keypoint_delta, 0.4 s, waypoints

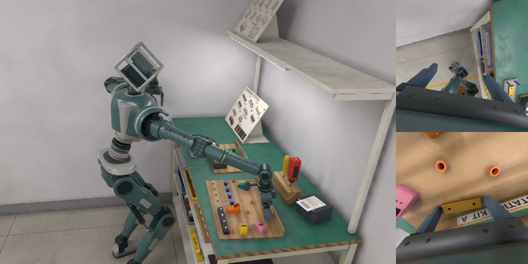R 366 975 1256, 15 99 -1, 7 0 100, 99. L -268 814 2189, 1 100 0, 96 -1 -27, 110. Base. Camera 997, 2 42 91, 100 -5 0

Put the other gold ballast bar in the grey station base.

R500500500502499525498500475 L500500500 B500500500
